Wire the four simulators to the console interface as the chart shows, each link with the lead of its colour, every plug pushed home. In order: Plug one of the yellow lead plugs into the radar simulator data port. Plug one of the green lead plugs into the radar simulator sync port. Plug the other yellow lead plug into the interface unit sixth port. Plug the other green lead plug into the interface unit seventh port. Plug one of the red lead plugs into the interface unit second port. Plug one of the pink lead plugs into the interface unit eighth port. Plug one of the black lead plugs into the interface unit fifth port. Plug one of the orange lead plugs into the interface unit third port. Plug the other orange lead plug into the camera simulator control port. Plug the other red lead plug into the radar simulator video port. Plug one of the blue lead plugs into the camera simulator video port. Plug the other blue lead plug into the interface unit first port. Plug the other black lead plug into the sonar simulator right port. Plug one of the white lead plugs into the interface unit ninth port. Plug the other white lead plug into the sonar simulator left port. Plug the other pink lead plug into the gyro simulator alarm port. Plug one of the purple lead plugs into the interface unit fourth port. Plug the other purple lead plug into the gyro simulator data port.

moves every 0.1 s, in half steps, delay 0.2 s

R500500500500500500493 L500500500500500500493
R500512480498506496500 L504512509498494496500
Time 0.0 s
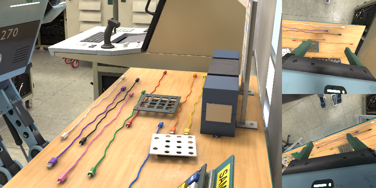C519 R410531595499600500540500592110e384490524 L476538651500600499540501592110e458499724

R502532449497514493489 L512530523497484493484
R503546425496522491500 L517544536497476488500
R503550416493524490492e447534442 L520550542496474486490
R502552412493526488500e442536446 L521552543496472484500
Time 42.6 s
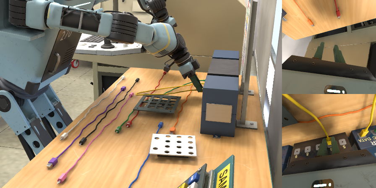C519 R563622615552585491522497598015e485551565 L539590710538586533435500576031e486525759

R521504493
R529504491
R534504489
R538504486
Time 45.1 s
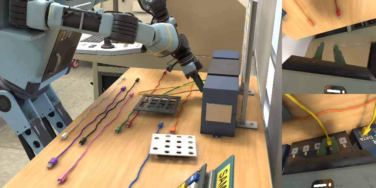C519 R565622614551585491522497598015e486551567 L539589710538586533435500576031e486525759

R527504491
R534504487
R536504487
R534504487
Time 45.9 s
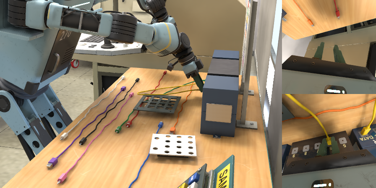C519 R565622614550586491522497597015e486551567 L539589710539586533435500576031e486525759

hold
hold
R507504496500500498511
hold
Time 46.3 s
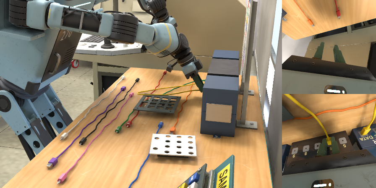C519 R565622614551585491522497598015e486551567 L539590710538586533435500576031e486525759

hold
R498500500
R496496501
R486480503
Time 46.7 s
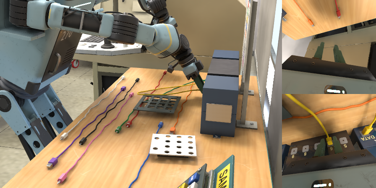C519 R566622614552585491522497598026e485551567 L540590710538586533435500576031e486525759

R471460507500500500503
R451440512499502502500
R437428514499506504504
R426430502499512504500
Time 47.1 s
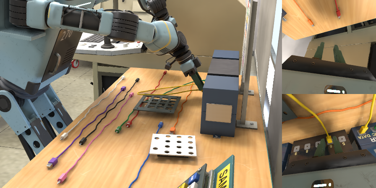C519 R561616615552585491522497598029e486545562 L540590710538586533435500576031e486525759

R422442484497522505500
R427464463499530504500
R435484448500536502500
R442494440500538502500
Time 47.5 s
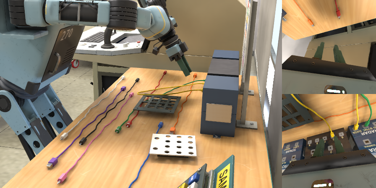C519 R543602612548586482536499593032e485536554 L539590710538586533435500576031e486525759

R445498437499538502500
R447502437499538502500
R449504435500538502500
R449502435500538502500
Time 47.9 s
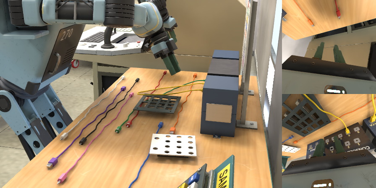C519 R532601601541586471558499581032e483535545 L539590710538586533435500576031e486525759

R447502437500538500500e484496461
R447502437500538500500
R447504437500538502500
R447506437500538502500
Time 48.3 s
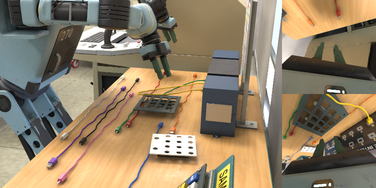C519 R519601585531586460581499559032e479535536 L539590710538586533435500576031e486525759

R449506436498536500500
R449506436498536500500e479484464
R447508437500536502500e473478459
R450508438500538502500e471492458
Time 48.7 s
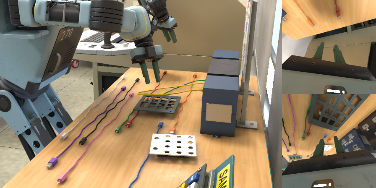C519 R509602573519587454593499537032e474534526 L539590710538586533435500576031e486525759

R450510438500538500500e469492458
R447514437500536500500e468484461
R449512436500536502500e463490458
R449516436500538502500
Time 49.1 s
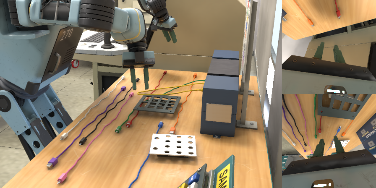C519 R498604559506587451600499510032e466531517 L539590710538586533435500576031e486525759

R449524436500536500500
R456546441500528500500
R467564449500520500500
R481562466500512500500
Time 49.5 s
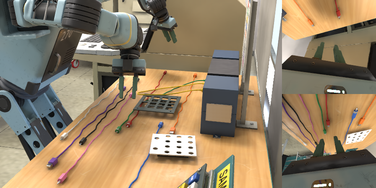C519 R486609545492587451599499483032e456535507 L539590710538586533435500576031e486525759

R493550481
R499528494
hold
hold
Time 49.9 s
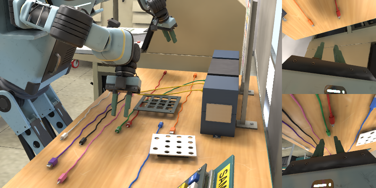C519 R483621539488587452597500475032e454541505 L539590710538586533435500576031e486525759

hold
R500516492498500500497
R499532486498498500496
R496538484
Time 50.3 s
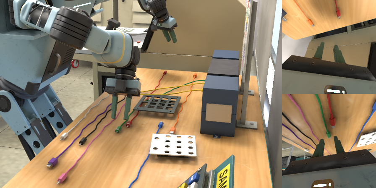C519 R483623538488587452597499475029e454541505 L539590710538586533435500576031e486525759

R497534486e498510500
R498520492
R500506498
R498502500500500502500
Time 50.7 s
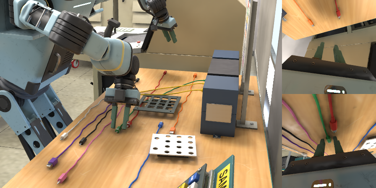C519 R482630535489587451597499476028e453544505 L539589710538586533435500576031e486525759

R500500500500500502472
hold
hold
hold
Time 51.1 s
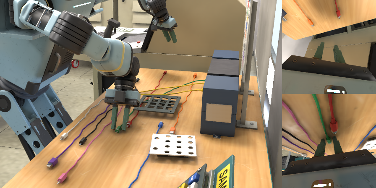C519 R482630535488587451597500476015e453544505 L539590710538586533435500576031e486525759

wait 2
R496482516500492500500
R490462533500486500500
R493444553500486500500
R498434566500490500500
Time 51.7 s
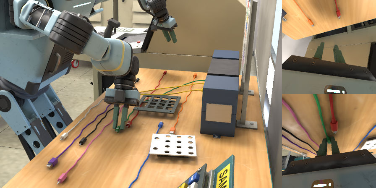C519 R481627538490587451598500480015e454542505 L540590710538586533435500576031e486525759

R508432574500498500500
R519434576500506500500e551466549
R527436576500512502500e557448564
R533438576500516502500e555444571
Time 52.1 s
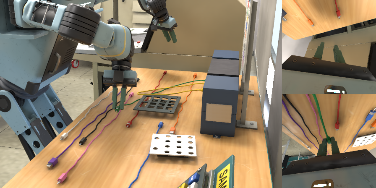C519 R482613552493587451599500485015e463536513 L539590710538586533435500576031e486525759

R536442580500510500500e550440576
R541448581500500500500e544452578
R545452581500490500500e537452581
R549458582500482500500e532452585
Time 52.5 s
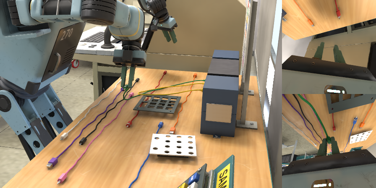C519 R490600569489586451597500477015e474524530 L540590710538586533435500576031e486525759

R553466580500474500500e527466584
R552472576500468500500
R550474570501464498500
R546482561501464498500
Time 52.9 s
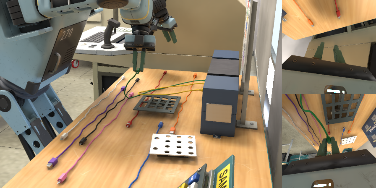C519 R501591587496586450600501493015e481517548 L539590710538586533435500576031e486525759

R544488553500464500500
R543492549500464500500
R542498543500464500500
R542504535500464498500
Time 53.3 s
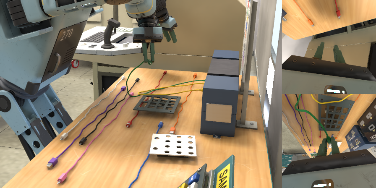C519 R512587601511586451597501524015e483516558 L539590710538586533435500576031e486525759

R540510529500464498500
R539514525500464500500
R539518517500464500500
R538522513500464500500
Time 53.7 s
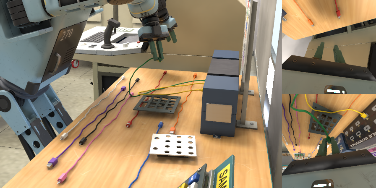C519 R520589608523586455589501546015e484518563 L539590710538586533435500576031e486525759

R537526509502464500500
R538528505502464500500e504526483
R536534497500464498500e503528479
R535538493500464498500e501522479
